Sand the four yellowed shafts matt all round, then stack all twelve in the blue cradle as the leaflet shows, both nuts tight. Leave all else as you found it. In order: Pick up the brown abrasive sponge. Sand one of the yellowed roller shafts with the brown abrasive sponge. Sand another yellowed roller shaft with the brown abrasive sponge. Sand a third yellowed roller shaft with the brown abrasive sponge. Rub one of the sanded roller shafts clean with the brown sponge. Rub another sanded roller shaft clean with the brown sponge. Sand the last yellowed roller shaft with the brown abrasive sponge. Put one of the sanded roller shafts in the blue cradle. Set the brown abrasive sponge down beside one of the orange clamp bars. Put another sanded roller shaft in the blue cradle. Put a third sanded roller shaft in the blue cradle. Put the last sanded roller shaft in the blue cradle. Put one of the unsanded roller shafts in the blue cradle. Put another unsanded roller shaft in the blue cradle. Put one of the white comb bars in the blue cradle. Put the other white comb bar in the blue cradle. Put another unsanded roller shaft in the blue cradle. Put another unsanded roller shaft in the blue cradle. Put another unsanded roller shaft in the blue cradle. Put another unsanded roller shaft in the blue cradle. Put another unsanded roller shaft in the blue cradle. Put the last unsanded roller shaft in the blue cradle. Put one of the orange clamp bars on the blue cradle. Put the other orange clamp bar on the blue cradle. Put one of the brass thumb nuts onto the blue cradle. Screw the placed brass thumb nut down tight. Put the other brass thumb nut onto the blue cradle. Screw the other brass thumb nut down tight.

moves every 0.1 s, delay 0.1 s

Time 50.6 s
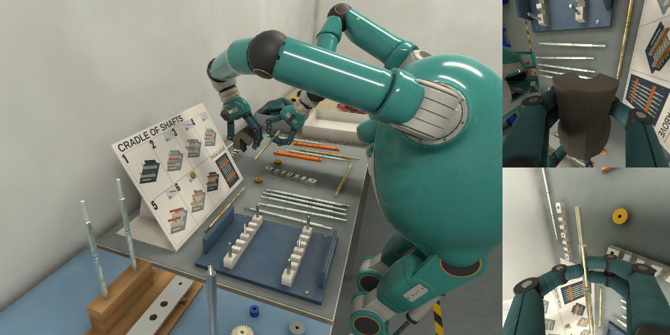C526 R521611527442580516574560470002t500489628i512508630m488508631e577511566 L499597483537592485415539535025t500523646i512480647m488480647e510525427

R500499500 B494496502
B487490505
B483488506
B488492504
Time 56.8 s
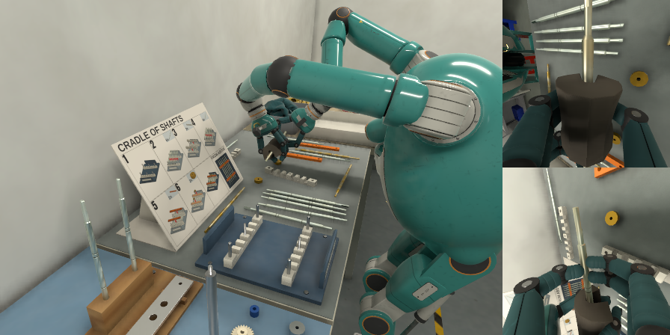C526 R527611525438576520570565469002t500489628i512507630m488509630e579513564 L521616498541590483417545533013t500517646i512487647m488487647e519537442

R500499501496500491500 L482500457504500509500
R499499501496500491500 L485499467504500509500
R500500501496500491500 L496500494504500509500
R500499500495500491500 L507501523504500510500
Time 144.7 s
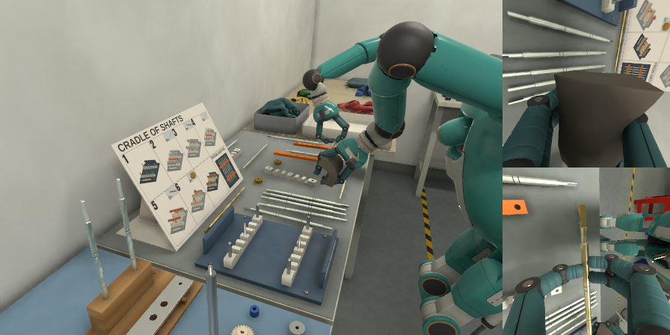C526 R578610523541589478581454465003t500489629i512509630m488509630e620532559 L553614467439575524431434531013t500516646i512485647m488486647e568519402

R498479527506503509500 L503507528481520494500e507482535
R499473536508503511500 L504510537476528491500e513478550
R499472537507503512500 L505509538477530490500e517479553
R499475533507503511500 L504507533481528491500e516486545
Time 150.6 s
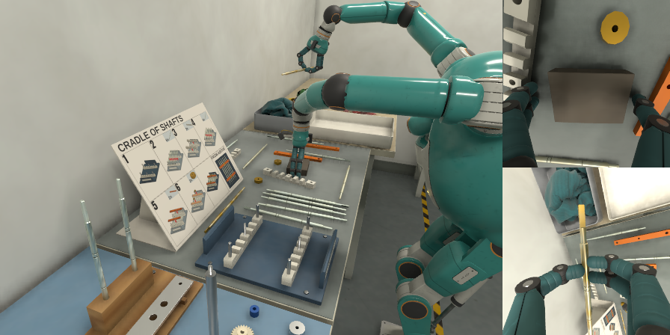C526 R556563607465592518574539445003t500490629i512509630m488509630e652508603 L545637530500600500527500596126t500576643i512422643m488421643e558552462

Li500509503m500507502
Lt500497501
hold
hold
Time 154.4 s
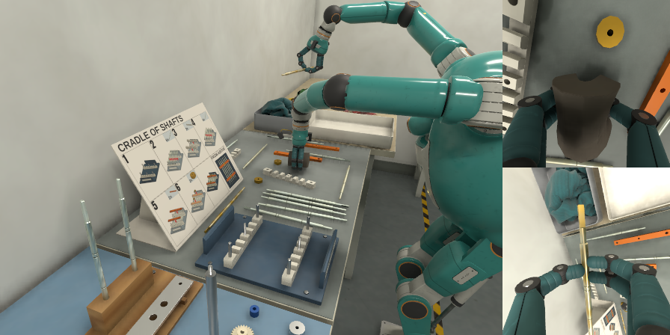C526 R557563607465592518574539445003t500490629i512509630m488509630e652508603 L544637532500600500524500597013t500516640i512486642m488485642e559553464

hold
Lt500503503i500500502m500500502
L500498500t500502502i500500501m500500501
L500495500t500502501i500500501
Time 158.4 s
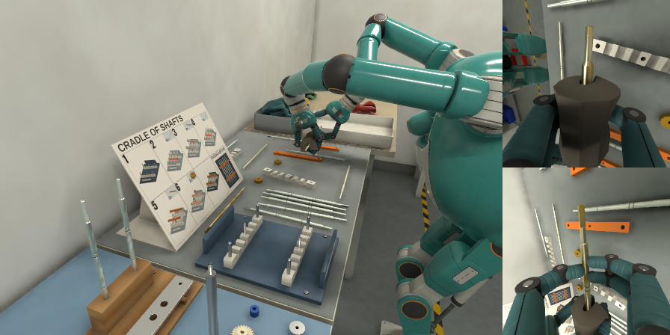C526 R563610542443580518574560470003t500490629i512509630m488509630e619519588 L554616516537592486414539533000t500505639i512498642m488499641e556540456

Lt500504504i500499502m500498503
Lt500504503i500498502m500498502
Lt500503501m500499501
Lt500501501i500500501m500500501
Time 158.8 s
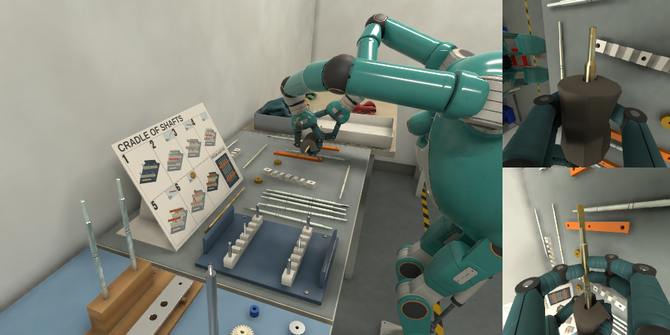C526 R563610542443580518574560470003t500490629i512509630m488509630e619519588 L554616516537592486414539533002t500513644i512494645m488494645e556540456

Lt500500501i500500501m500500501
Lt500500501
Li500501500m500501500
hold
R501499500500500501500e500497498 L500500498
R501499500501500503500 L497500490499500497500t500498499
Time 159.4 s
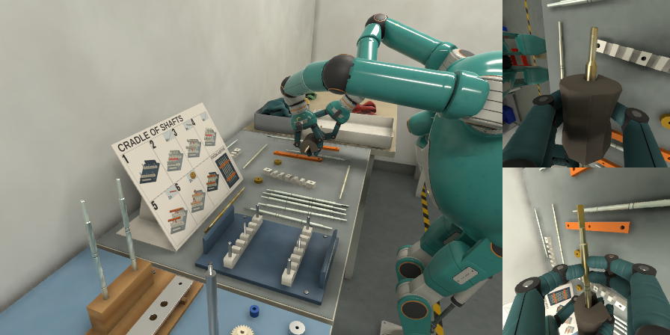C526 R563610542443580519574560470003t500490629i512509630m488509630e618519588 L554616516537592486414539533009t500517646i512491647m488491647e556540456

R501500500502500505500 L493500481498500494500
R500501501502500506500 L491501474497500493500i500501500
R500500500502500507500 L490500472497500494500
R501500500502500507500 L491499474498500494500t500498500
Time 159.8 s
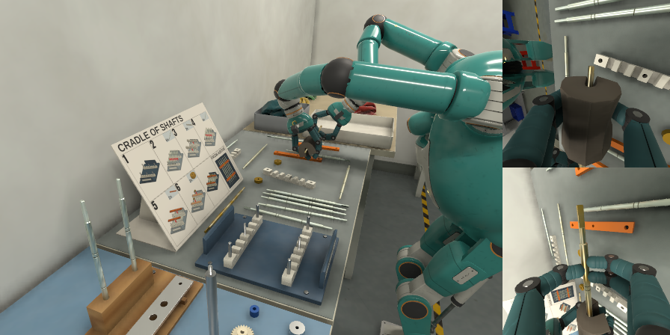C526 R563610542436574521568567472003t500490629i512509630m488509630e617521587 L551616506545588483418548531010t500518645i512491647m488491647e554542450

R501500501502500506500 L494499482498500494500m500502499
R501500501501500504500 L502500504
L511500526
L516500541i500502499
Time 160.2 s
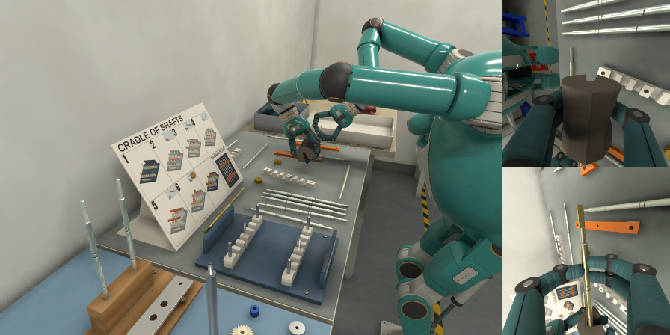C526 R563610542432569523564572473003t500490629i512509630m488509630e616523586 L551615504549585481421553530012t500519646i512490647m488490647e553544450

L518500546
L517500543
R499499499500500499500 L512500531
R499499499498500496500 L501500504501500504500
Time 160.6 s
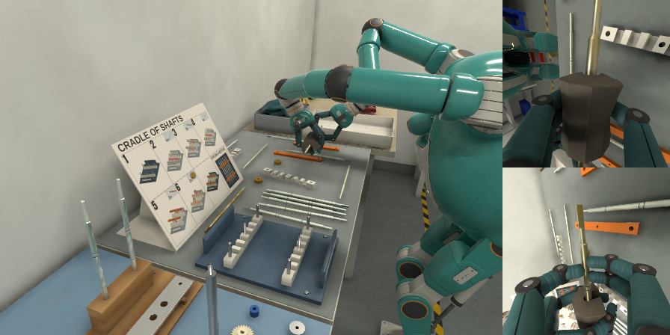C526 R563610542432570523564572473003t500490629i512509630m488509630e616523587 L558615522549585481421553530012t500519646i512490647m488490647e560548466

R500499499496500493500 L490501477503500508500e483477468
R500498499496500491500 L482500459504500509500
R500499500496500490500 L481501454504500509500
R499499501496500491500 L482500457504500509500
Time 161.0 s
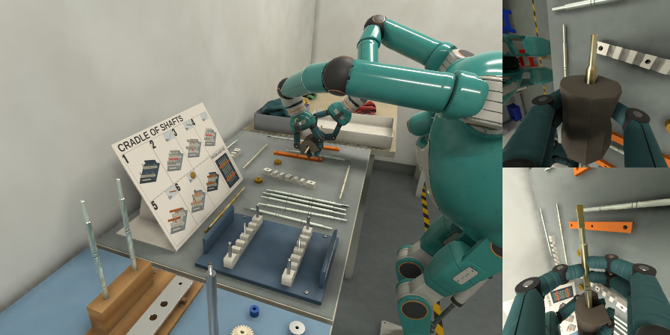C526 R563610541440578519572563470003t500490629i512509630m488509630e617520587 L553616512540591485416543532012t500519646i512490647m488490647e556541457

R500499502496500491500 L486501468504500509500
R500499501496500491500 L497501497503500509500
R500499500496500491500 L508500524503500510500
R500499501496500491500 L515500541503500510500
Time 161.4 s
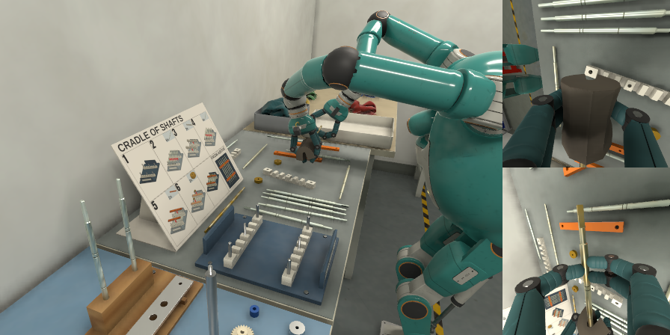C526 R563610542453587515581549467003t500490629i512509630m488509630e620516588 L550616507524596490410526535012t500519646i512490647m488490647e553533445

R500499500496500491500 L517500546504500509500
R499499499495500491500 L515500543504500509500
R499499499496500491500m500484487 L511500532504500509500
R499499500496500491500 L500500504504500510500
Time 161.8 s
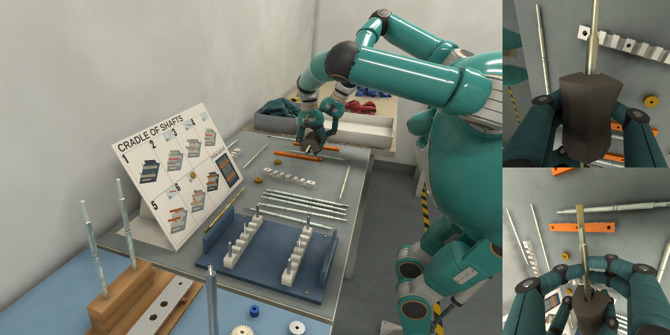C526 R563610542466594510587535465003t500490629i512509629m488509630e621515588 L556616524511599496407512536012t500519646i512490647m488490647e558532458

R499499500496500491500 L489501476504500510500e496480476
R499499500496500491500 L482500459504500509500
R500499500496500491500 L480500454504500509500
R500500501496500491500e498503500 L482501457503500509500
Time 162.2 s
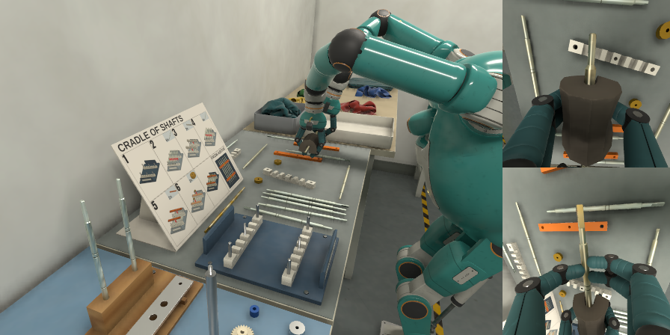C526 R563610541479598504591521463003t500490629i512509630m488509630e620516588 L549616511496600502407496536012t500519646i512490647m488490647e556523443

R500500502496500491500 L487500469503500509500
R500500502496500491500 L497499497503500509500
R500500501496500491500 L508500524503500509500
R500500501496500491500 L515500542503500509500
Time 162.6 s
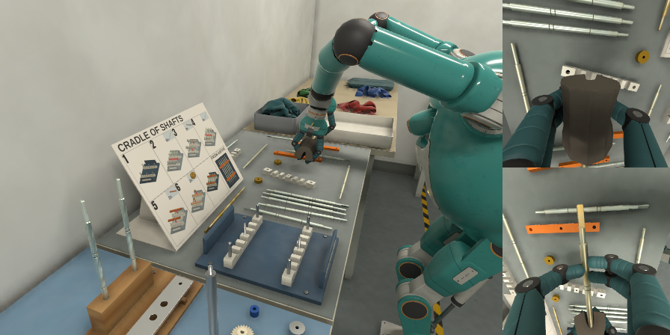C526 R564610541493600499593506463003t500489629i512509630m488509630e618519587 L547616508483598506408482535012t500519646i512490647m488490647e557519441

R499499500496500491500 L516499547504500509500m500502500
R499500499496501491500 L515499543504500510500e516496542
R499499499496501491500 L511499531504500510500
R500500499496500491500 L500500504504500510500
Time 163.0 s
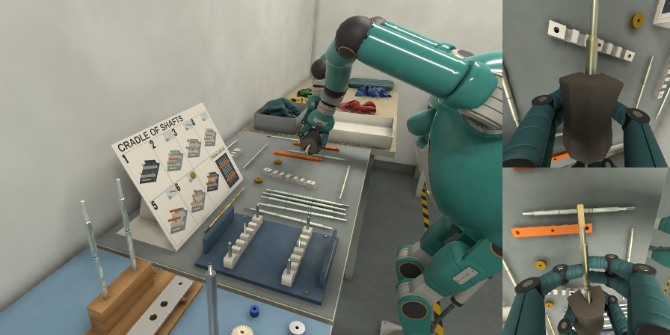C526 R564610541508599493592490462003t500489629i512509629m488509630e616523587 L553616525469594512412467534012t500519646i512490647m488490647e563518458

R499499499496500491500e493505494 L489499477504500509500
R499500500496500491500 L483499459504500509500
R500500501497500491500 L481499454504500509500
R500501501497500491500 L482501458503500509500
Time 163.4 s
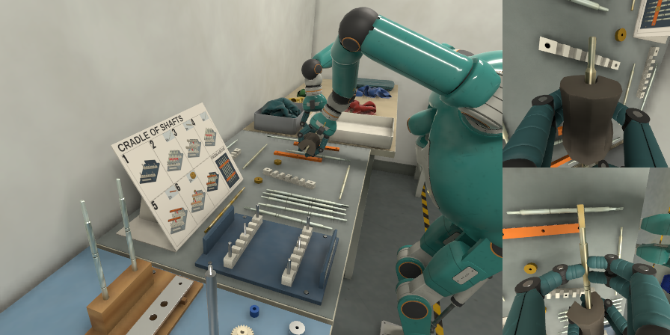C526 R564610541521597488590476464003t500489629i512509630m488509630e612526584 L546615512456588517418453532012t500519646i512490647m488490647e561514447

R499500501496500491500 L487500470503500509500
R500500501496500491500 L498499497503500510500e499503502
R500500501496500491500 L508499524504500510500e505506529
R500500501496501491500 L515499542504500510500e510509545
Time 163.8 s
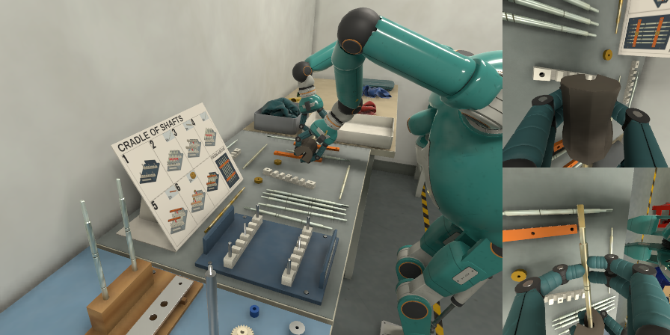C526 R564609541535592483586462466003t500489629i512509630m488509630e609531581 L544615509444580522425440529012t500519646i512490647m488490647e560515447

R500501500496500491500 L517499546503500509500e513513548
R499499499496500491500 L516497543503500509500e515510543
R499499498497500492500 L512498532504500508500e514509534
L503501506
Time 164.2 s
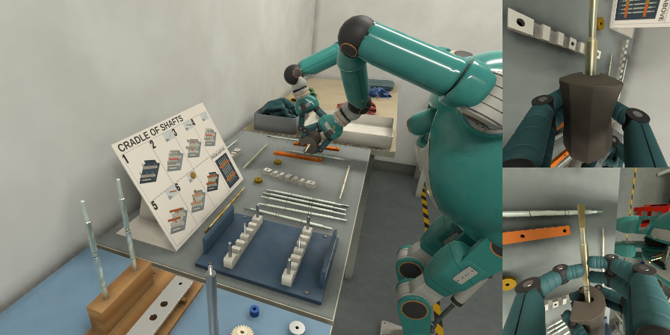C526 R565610541547586478579448468003t500489629i512509630m488509630e605537577 L550614526434571525434430525012t500519646i512490647m488490647e565520465

R500498500500500500500 L493499482500500501500
R500498500501500502500 L486500465499500499500
R500500500 L483501457499500498500e487493464
R500500501501500502500 L482501454e488492460
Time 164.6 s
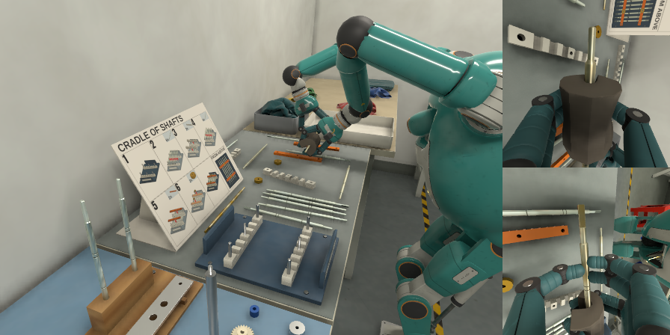C526 R564609541546586479580449468003t500489629i512509630m488509630e605536578 L546614514435571525433430526012t500519646i512490647m488490647e561518454

R500500501 L483500454500500498500e489492455
R500500501500501502500 L484501455499500498500e488499450
R500499500500501502500 L484500458499500498500e489506446
R500499500500500502500 L486500463499500498500e491512446
